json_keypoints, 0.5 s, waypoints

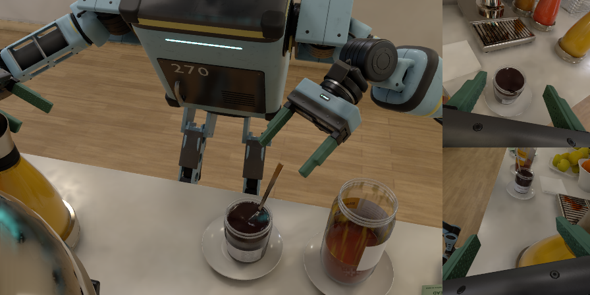R 481 -223 217, 3 88 -48, 90 18 39, 110. L 452 216 195, 69 -52 -51, -60 -80 0, 82. Camera 961 233 665, -72 -17 -68, -24 97 0
{"right": {"points": [477.4, -328.6, 274.7, 422.3, -235.0, 192.0, 539.9, -211.7, 242.2]}, "left": {"points": [369.7, 278.2, 255.6, 421.7, 175.1, 194.9, 483.0, 256.8, 194.6]}}

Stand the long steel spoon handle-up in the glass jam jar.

{"right": {"points": [477.3, -328.6, 274.7, 422.2, -235.1, 192.0, 539.8, -211.8, 242.2]}, "left": {"points": [339.0, 302.0, 329.7, 382.5, 187.7, 269.1, 460.7, 291.6, 268.6]}}
